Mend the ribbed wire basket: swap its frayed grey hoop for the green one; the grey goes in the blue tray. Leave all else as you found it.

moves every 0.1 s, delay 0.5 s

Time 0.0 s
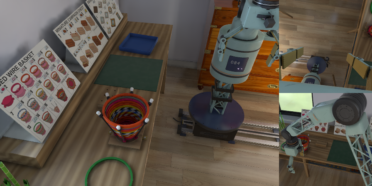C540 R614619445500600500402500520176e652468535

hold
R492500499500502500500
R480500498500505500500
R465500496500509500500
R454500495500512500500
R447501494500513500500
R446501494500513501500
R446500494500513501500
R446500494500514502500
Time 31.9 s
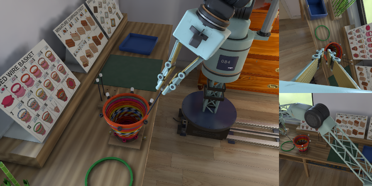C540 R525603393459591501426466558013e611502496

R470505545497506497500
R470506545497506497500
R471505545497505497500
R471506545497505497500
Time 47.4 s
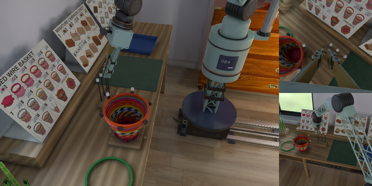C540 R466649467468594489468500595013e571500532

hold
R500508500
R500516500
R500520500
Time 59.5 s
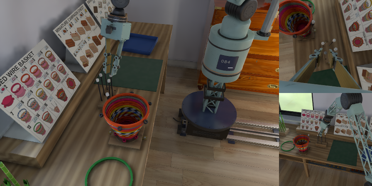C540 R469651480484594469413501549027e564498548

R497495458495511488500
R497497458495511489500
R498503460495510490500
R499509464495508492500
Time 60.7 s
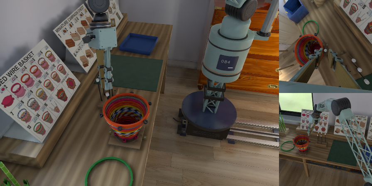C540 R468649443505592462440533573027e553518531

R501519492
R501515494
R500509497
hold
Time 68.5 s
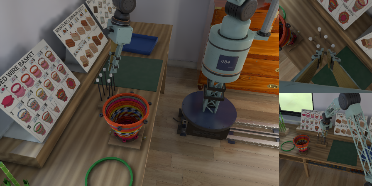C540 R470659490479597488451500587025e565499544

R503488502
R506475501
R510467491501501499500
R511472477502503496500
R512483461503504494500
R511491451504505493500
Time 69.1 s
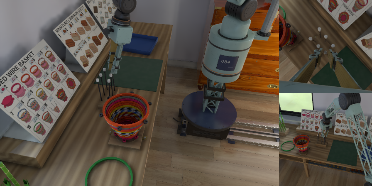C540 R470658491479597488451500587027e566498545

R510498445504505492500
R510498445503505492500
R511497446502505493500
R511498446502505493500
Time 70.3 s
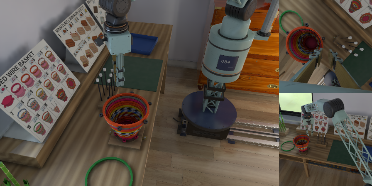C540 R483645443499600501467499594027e566518514

R500502500
R500509499
R500517499
R500522499
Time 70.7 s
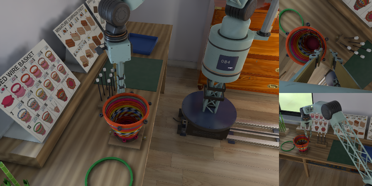C540 R483650442500600500467500594027e565519514

R500519499
R500511499
hold
R500499501
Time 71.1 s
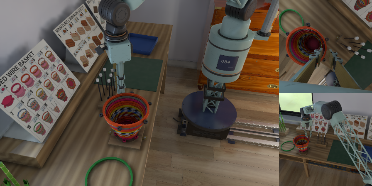C540 R483652442500600500467500594027e564520513

R500500500500500500473
hold
hold
hold
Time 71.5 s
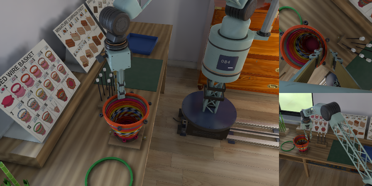C540 R483659442500600500467500594027e563522512

hold
hold
hold
hold
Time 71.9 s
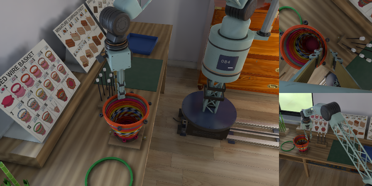C540 R483659442500600500467500594022e563522512

R500490500
R500481500
R500477501
R500482500
R500490500
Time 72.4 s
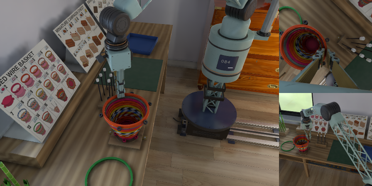C540 R483659442500600500467500594009e563522512

hold
hold
hold
R499499512499498500500
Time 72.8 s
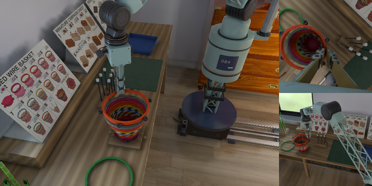C540 R483652442499600500467500594009e565519513

R499498526499496500500
R499495541499495500500
R499495549500494499500
R499496554500494499500
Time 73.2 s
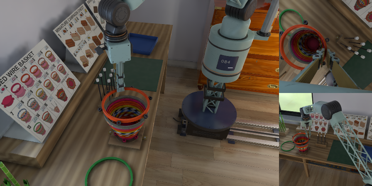C540 R483650442500600501467499594009e565519513

R499496554501494499500
R500495554501494499500
R499495553502493499500
R498495554502493499500
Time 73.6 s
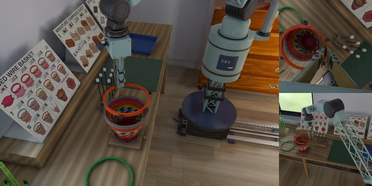C540 R482649454499600499462500592009e566511523

R498495554502493499500
R498496554502493500500
R498496554501494500500
R499496554501494499500
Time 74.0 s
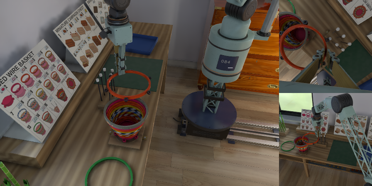C540 R482647480500600498452501587009e567501537

R499496554501493499500
R499498553502493499500
R499501553502494500500
R498507553502494500500
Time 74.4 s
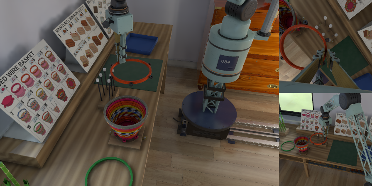C540 R481646503499600499443501582009e568494550

R498512552502493499500
R498519549501494499500
R498527544501495500500
R499536538501495500500
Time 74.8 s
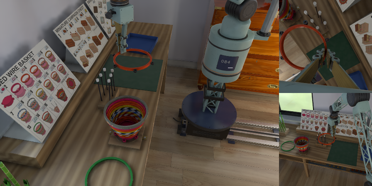C540 R481645523500600498436501577009e569489562

R499541532502496500500
R500547524502497500500
R500550517501498501500
R500553510
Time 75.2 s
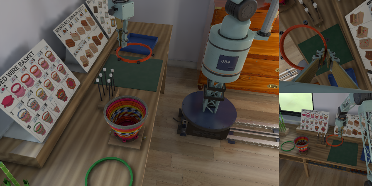C540 R480651545500600499429501570009e564490572

R499552506
R500548502
R500542500
R501532499500499501500
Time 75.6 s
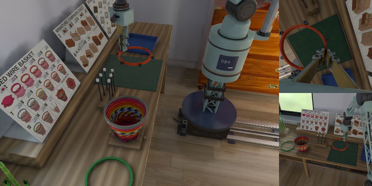C540 R480672558501600500425501566009e554498575

R500523499
R500512499
hold
hold
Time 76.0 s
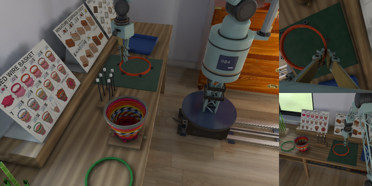C540 R479691560501600500425500566009e543510573

hold
hold
R500501500
R500503500
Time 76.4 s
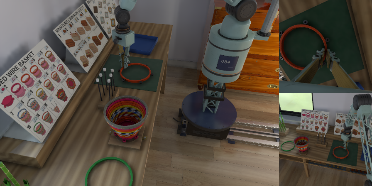C540 R479699559500600500424500565009e540514572

R500504500
R500504500
R500504500
R500504500
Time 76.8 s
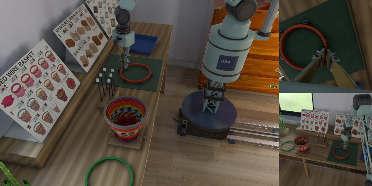C540 R479699559500600500424500565009e540514572

hold
hold
hold
hold
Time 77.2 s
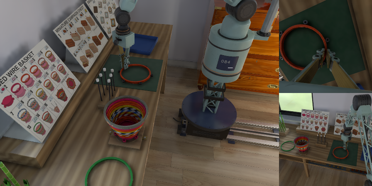C540 R479701559500600500424500565009e539515572

hold
R500501500500500500518
hold
hold
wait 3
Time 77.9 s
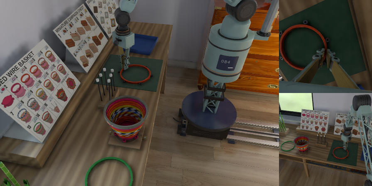C540 R479702559500600500424500565009e538516572

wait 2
R500487500
R500472499
R500457497
R500452493500501500500
R499450485
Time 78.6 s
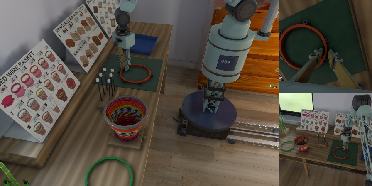C540 R479702559500600500424500565027e538516572

R499451478500502499500
R499457469
R500462462500502498500
R499470455500503499500
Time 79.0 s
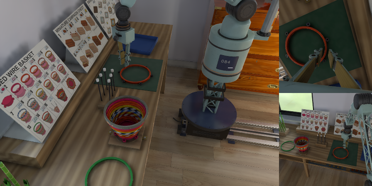C540 R479686558499600500424499565027e547505573

R499477451500503499500
R499482447500503499500
R498484446499503499500
R498486446499504500500
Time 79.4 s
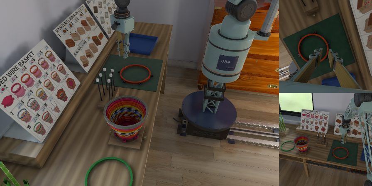C540 R479669548499600500426499567027e558497568

R499487447499504500500
R500487447499503500500
R499487447499503500500
R499486447498503500500
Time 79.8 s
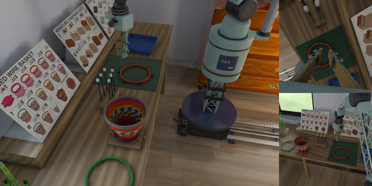C540 R479659527500600501429499571027e562496558

R499487447498503500500
R499487448498503500500
R499487447499503500500
R498486447499503500500
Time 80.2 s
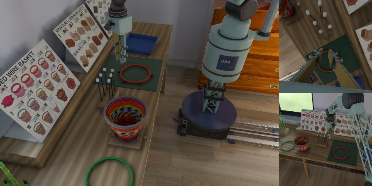C540 R479653505500600502433499574027e564499546

R499486447498504501500
R499487447498504501500
R499487447498503500500
R498492446499503500500
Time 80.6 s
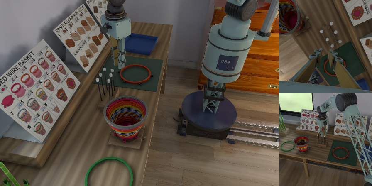C540 R479647482500600501437499577027e565504535

R498499449499503500500
R499517459
R499534473498502501500
R499537487
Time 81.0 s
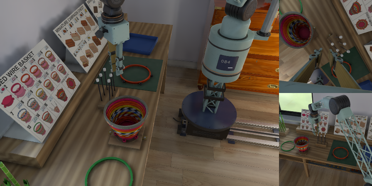C540 R478640460500600501441499581027e565511523

R500526496
R500513501
R499505501
hold
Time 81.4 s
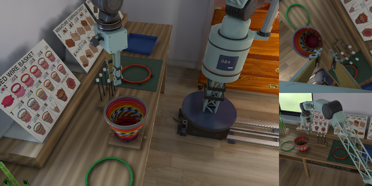C540 R478643441501600502444499583027e562523512

hold
R501510500
R501519500
R500523499
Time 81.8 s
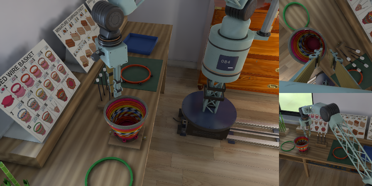C540 R478653438500600501445500583027e561526511

R500518499
R500510500
hold
R500500500
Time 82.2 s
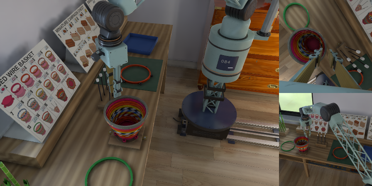C540 R478655439500600500445500583027e560527510

R500500500500500500473
hold
hold
hold
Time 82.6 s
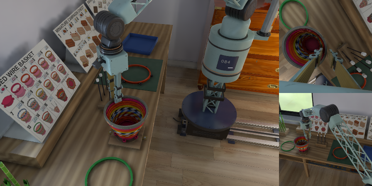C540 R478662438500600500445500583027e559529509

hold
hold
hold
hold
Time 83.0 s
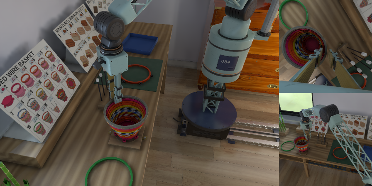C540 R478662438500600500445500583024e559529509

R500490500
R500481500
R500477500
R500482500
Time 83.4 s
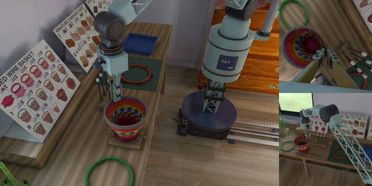C540 R478662438500600500445500583008e559529509

R500489500
hold
hold
hold
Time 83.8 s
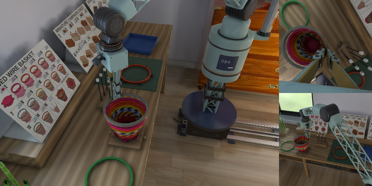C540 R478655438499600500445500583008e561526510

R500486502
R500473506
R502464520
R502469535
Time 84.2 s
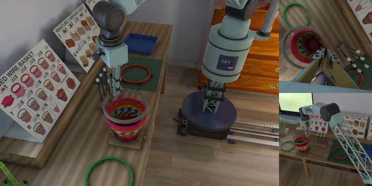C540 R478653438500600500445500583008e561525511

R503481548
R503494554
R504506555
R504508555501500498500
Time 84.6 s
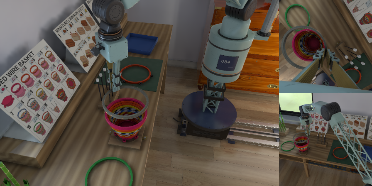C540 R478642444499600500445499583008e564519514

R504509555
R503509556
R503509556
R503510555
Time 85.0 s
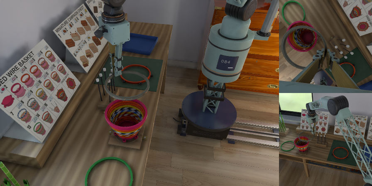C540 R479640464499600499445501583008e567506528

R504509555
R504509556
R503509556
R503509556
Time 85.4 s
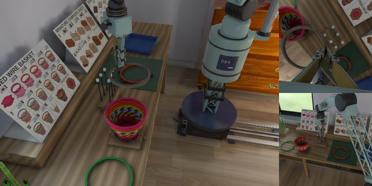C540 R481645490500600498445502583008e567499541

R504510555
R504509555
R503509555
R503510555
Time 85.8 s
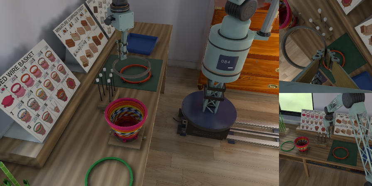C540 R482649514500600498445501583008e568493553

R504510555
R504509555
R504509556
R503509555
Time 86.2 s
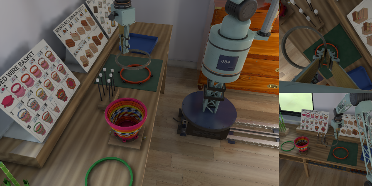C540 R484652534500600498445502583008e567490565

R503510555501500499500
R503510555
R503510555
R503509555
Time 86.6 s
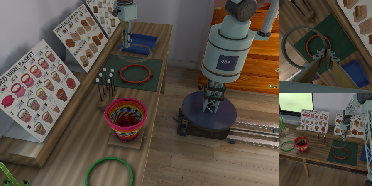C540 R485657558500600498444502583008e566488577

R503510556
R503510556
R503510556
R503509555
